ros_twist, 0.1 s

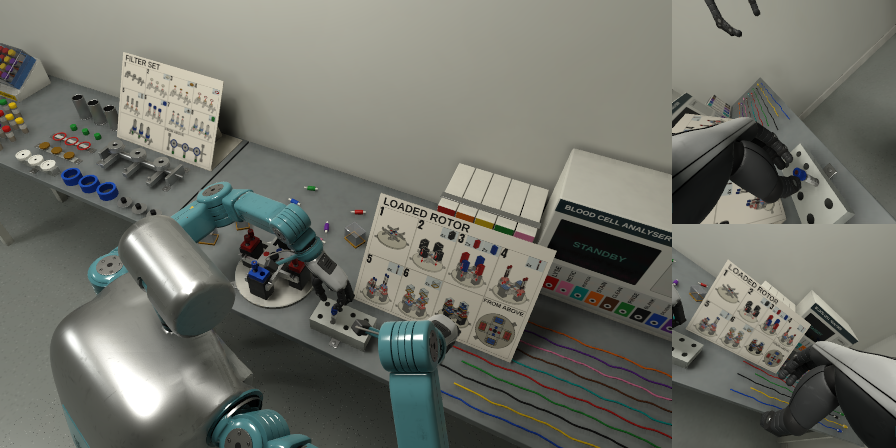R 399 -371 311, 0 0 -100, 100 0 0, 51, tips 15 14 124, 21 79 125, 4 80 125. L 441 -85 140, -1 0 -100, -30 95 0, 21, tips 15 -29 124, 21 -65 125, 4 -65 125. Base. Camera 2 -539 1092, 48 48 -74, 70 -71 0

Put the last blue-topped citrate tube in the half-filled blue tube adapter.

right_twist: {linear: {x: 0.000, y: 0.000, z: 0.000}, angular: {x: 0.00, y: 0.00, z: 0.00}}
right_gripper: {position: 0.051}
right_thumb: {thumb_x: 0.000, thumb_y: 0.000, thumb_z: 0.000}
right_index: {index_x: 0.000, index_y: 0.000, index_z: 0.000}
right_middle: {middle_x: 0.000, middle_y: 0.000, middle_z: 0.000}
left_twist: {linear: {x: 0.001, y: -0.007, z: 0.002}, angular: {x: 0.03, y: -0.04, z: 0.03}}
left_gripper: {position: 0.021}
left_thumb: {thumb_x: 0.000, thumb_y: 0.000, thumb_z: 0.000}
left_index: {index_x: 0.000, index_y: 0.000, index_z: 0.000}
left_middle: {middle_x: 0.000, middle_y: 0.000, middle_z: 0.000}
cmd_vel: {linear: {x: 0.000, y: 0.000}, angular: {z: 0.00}}
